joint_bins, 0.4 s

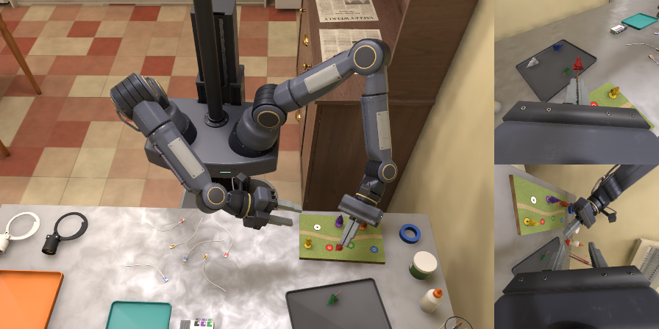R joints -34 56 3 80 66 42 -32, 438 291 1013, -12 91 -41, -23 37 90, 46. L joints 88 31 41 107 52 38 40, 446 443 910, 78 -38 -49, -51 -85 -15, 2. Torso joints 487. Camera 1019 265 1962, -61 -9 -79, -12 99 -3

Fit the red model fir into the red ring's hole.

103 155 114 81 96 126 128 107 162 151 147 140 147 162 105 8 128
